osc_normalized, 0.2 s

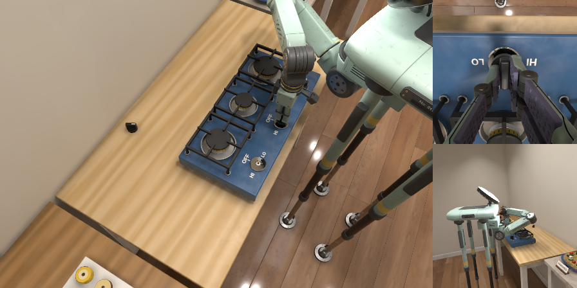R 282 245 114, -2 0 -100, -34 94 0, 11. Base. Camera -37 809 983, 38 -33 -87, -66 -75 0

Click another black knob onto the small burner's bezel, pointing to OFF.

[0.000, 0.002, -0.025, 0.000, 0.000, 0.000, 1.00, 0.000, 0.000, 0.000]
